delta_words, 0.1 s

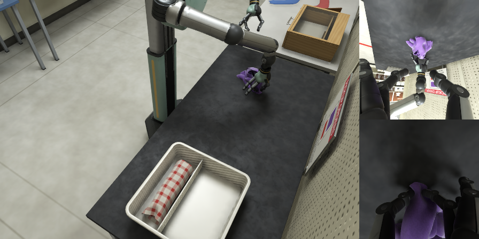R 489 1125 1203, -1 100 1, -99 0 -16, 13, tips 0 -18 144, 23 86 141, 0 12 144, -23 87 141. L 470 906 1537, -2 70 -72, 100 0 -3, 44, tips 0 32 145, 23 -101 131, 0 -30 147, -23 -103 129. Base. Camera 1147, 0 76 65, 100 0 0

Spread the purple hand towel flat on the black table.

R down 3 tipaway 0 close 13t500510496i500500499m500489496r500500500 L right 0 open 1t500500500i500498499m500500500r500499500 B500500500
